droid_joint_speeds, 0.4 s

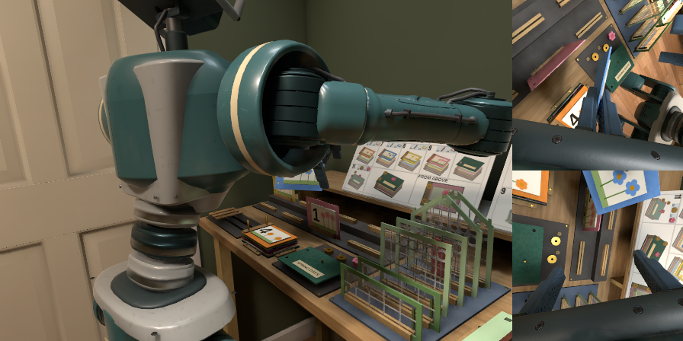R joints 79 34 -76 136 -125 97 -7, 389 -64 234, 53 15 -83, 82 15 55, 94. L joints 80 33 -75 84 -66 88 -15, 462 71 220, -31 -48 -82, -82 -29 49, 5. Torso joints 405. Base. Camera -300 -516 409, 68 71 -20, 71 -70 -7

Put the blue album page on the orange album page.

[0.06, -0.67, -0.54, -0.16, -0.91, 0.02, 0.37, 0.15, 0.00, 0.04, 0.01, 0.02, 0.02, 0.01, 0.03, 1.00, -0.004, 0.000, 0.000, 0.000]
